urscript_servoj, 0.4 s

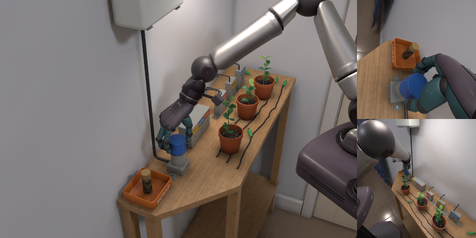R joints 5 52 63 99 -34 29 -28, 405 386 109, 0 -2 -100, 1 100 -2, 59, tips 15 10 124, 24 83 126, 7 84 126, -10 40 66, -22 38 59. Torso joints 689. Camera -359 847 851, 69 -42 -59, -55 -84 -4
servoj([0.0934, 0.9105, 1.0925, 1.7297, -0.5946, 0.5030, -0.4872])
rq_move(99)
set_thumb([0.015, 0.010, 0.124])
set_index([0.024, 0.083, 0.126])
set_middle([0.007, 0.084, 0.126])
set_ring([-0.010, 0.040, 0.066])
set_little([-0.022, 0.038, 0.059])
set_torso([0.689])

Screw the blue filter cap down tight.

servoj([0.0742, 1.2258, 1.3235, 1.4340, -0.5939, 1.0668, -1.1704])
rq_move(131)
set_thumb([0.015, 0.015, 0.124])
set_index([0.024, 0.075, 0.126])
set_middle([0.007, 0.079, 0.126])
set_little([-0.021, 0.039, 0.058])
